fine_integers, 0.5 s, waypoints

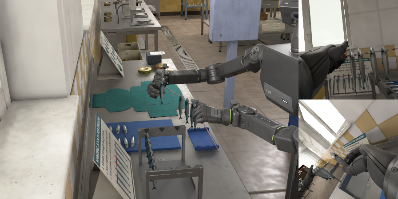R 542 -258 273, -17 98 -5, 99 17 -1, 13, tips 12 27 104, 20 53 105, 5 52 105, -8 35 48, -18 35 43. L 511 24 279, 59 -64 -49, -73 -16 -67, 0, tips 45 -84 65, 19 -39 47, 4 -37 45, -10 -35 39, -24 -37 42. Base. Camera 1015 1214 890, -25 -89 -39, -96 28 -2
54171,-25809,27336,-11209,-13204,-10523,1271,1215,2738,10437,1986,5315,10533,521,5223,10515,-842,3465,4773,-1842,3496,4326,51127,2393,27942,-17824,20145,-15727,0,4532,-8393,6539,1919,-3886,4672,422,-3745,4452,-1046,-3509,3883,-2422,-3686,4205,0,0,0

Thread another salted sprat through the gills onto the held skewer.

53843,-24444,27589,-10973,-13045,-10667,87,1429,4032,10002,1905,4695,10344,463,4625,10221,-848,3473,4750,-1790,3423,4392,51135,2402,27950,-17833,20136,-15749,0,4563,-8368,6562,1978,-3962,4614,422,-3835,4405,-1054,-3630,3813,-2426,-3710,4186,-9,-90,-4
